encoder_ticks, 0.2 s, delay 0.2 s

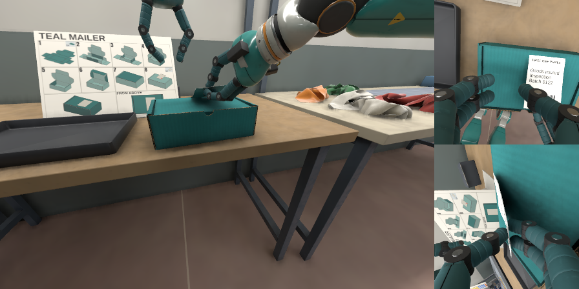R joints 82 57 -61 119 -146 44 63, 561 14 921, 61 64 -48, -48 -19 -86, 0, tips 0 -6 145, 12 8 146, -12 10 147. L joints 124 48 -84 70 -74 93 -20, 596 114 989, 0 0 -100, 37 -93 0, 29, tips 0 24 146, 12 -23 147, -12 -23 147. Torso joints 406. Base. Head 0 28. Camera 190 0 962, 88 0 -47, 0 -100 0
2985,2695,1351,3408,384,2545,2768,0,0,-6,145,12,8,146,-12,10,147,3458,2595,1094,2846,1204,3101,1825,29,0,24,146,12,-23,147,-12,-23,147,406,0,0,2048,2048,2367

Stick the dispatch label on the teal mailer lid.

2935,2688,1351,3420,286,2529,2795,0,0,-3,144,12,5,146,-12,8,146,3440,2482,1078,2745,1165,3069,1788,29,0,24,146,12,-22,146,-12,-23,147,407,0,0,2048,2047,2367
